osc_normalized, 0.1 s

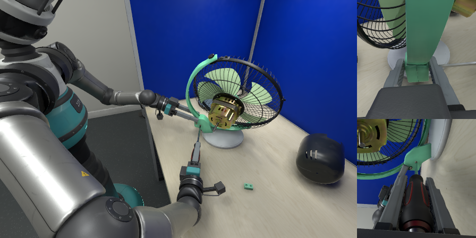R 438 -123 62, 49 87 -4, -1 -4 -100, 30. L 496 39 90, 83 -43 -35, -46 -89 0, 38. Camera 256 -515 507, 22 78 -58, 95 -30 -3

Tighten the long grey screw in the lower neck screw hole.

[-0.013, -0.013, -0.002, 0.028, 0.050, -0.015, 1.00, 0.000, 0.000, 0.000, 0.000, 0.000, 0.000, 0.35]
